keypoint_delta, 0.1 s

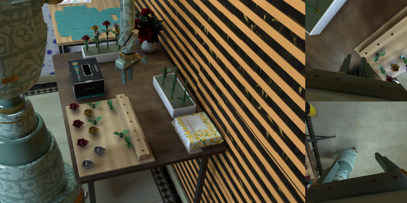R -632 757 746, 0 100 0, -83 0 -55, 110. L -79 929 1318, -1 100 1, -59 0 -81, 30. Base. Camera 1040, 2 62 78, 100 -4 0

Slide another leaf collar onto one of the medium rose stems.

R500500500 L473513476495501504507501493 B500500500
